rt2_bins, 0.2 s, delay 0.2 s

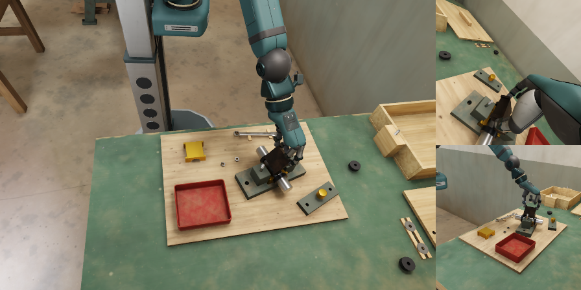R 349 -581 130, 2 1 -100, 40 -92 0, 33, tips 14 15 124, 16 82 126, 6 45 62. Base. Camera 120 -972 725, 7 57 -82, 100 -3 7

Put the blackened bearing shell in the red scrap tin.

0 126 127 144 128 128 127 207 128 128 128 128 128 128 128 128 128 128 128 128
